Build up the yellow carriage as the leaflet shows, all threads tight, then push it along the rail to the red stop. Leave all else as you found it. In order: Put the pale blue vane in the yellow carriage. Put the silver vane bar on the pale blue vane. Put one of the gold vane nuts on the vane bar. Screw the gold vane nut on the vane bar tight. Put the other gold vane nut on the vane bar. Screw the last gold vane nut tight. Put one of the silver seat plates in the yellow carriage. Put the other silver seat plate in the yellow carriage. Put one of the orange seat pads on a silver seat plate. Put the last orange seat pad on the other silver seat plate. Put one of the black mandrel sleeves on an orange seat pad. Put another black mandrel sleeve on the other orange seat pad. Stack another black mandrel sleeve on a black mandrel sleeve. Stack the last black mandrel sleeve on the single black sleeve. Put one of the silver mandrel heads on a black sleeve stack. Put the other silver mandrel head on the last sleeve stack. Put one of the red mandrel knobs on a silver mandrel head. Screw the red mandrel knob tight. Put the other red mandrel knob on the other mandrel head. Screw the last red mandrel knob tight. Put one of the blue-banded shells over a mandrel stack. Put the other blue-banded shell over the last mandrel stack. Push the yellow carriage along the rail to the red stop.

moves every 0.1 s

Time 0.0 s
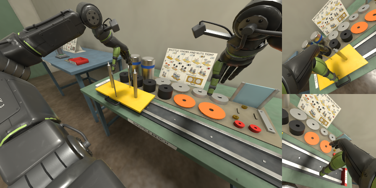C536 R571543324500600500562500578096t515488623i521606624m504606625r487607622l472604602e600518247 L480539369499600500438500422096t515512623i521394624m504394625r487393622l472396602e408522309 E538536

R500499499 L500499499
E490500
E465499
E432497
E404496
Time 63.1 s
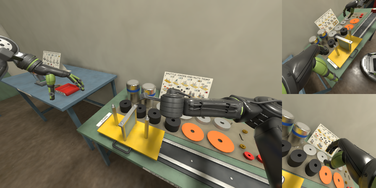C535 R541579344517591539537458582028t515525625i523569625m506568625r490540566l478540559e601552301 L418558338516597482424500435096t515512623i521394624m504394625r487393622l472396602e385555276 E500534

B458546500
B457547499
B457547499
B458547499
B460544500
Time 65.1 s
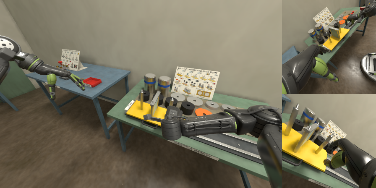C535 R545608342517591538537458583028t515525625i523569625m506568625r490540566l478540559e603559297 L419558339516597481424500435096t515512623i521394624m504394625r487393622l472396602e384555275 E500534

R500546498e496524501
R500543499
R501539499
R501532499
R501524499
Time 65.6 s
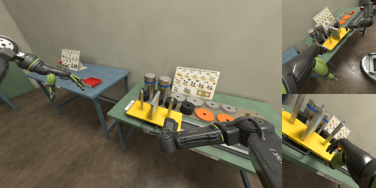C535 R545629342517591538537458583028t515525625i523569625m506568625r490540566l478540559e600571297 L419558339516597481424500435096t515512623i521394624m504394625r487393622l472396602e384555275 E500534

R501516499e497507500
R501508499e498501501
R501503499
hold
hold
hold
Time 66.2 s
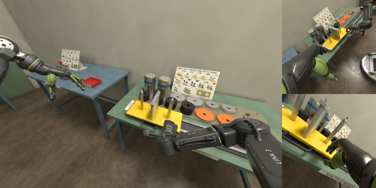C535 R546633342517591538537458583028t515525625i523569625m506568625r490540566l478540559e600573297 L419558339516597481424500435096t515512623i521394624m504394625r487393622l472396602e384556275 E500534

R501493499
R501488499
R501485499
R501485499
R501490499
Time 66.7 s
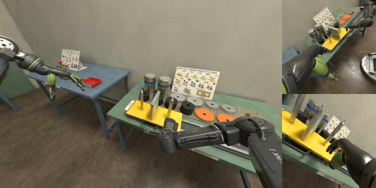C535 R546627342517591538537458583028t515525625i523569625m506568625r490540566l478540559e601571297 L419558339516597481424500435096t515512623i521394624m504394625r487393622l472396602e384556275 E500534

hold
hold
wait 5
Rt499499500i500502501m500499500
R500499499t499491501i499511502m499491494
Rt500478501i497524502m499478477
